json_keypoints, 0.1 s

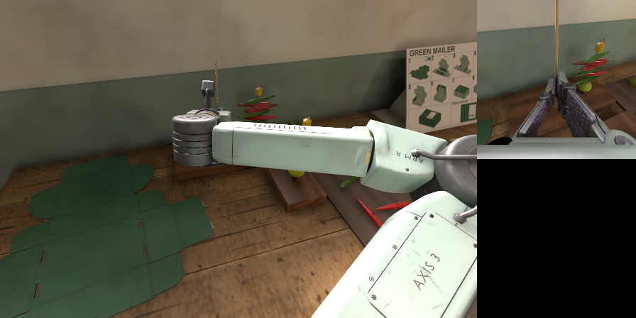R 751 141 1053, 93 8 -37, 8 -100 -1, 2. Base. Camera 240 12 1357, 75 11 -65, 15 -99 0
{"arm": {"points": [640.1, 131.8, 1098.1, 750.3, 151.7, 1053.6, 752.0, 130.1, 1053.4]}, "base": [0.0, 0.0, 0.000]}

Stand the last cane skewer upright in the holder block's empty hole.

{"arm": {"points": [658.0, 165.9, 1077.7, 769.6, 185.1, 1036.5, 771.2, 165.0, 1036.4]}, "base": [0.0, -0.1, 0.000]}
